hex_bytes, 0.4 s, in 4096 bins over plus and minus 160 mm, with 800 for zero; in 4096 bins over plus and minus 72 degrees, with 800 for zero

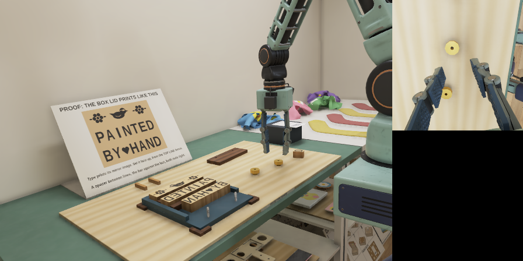R 226 298 983, 0 100 0, 86 0 -51, 48. Base. Camera 379, -2 22 97, 100 8 0

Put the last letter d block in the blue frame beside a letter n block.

CF595C83C800801793A6C800800800
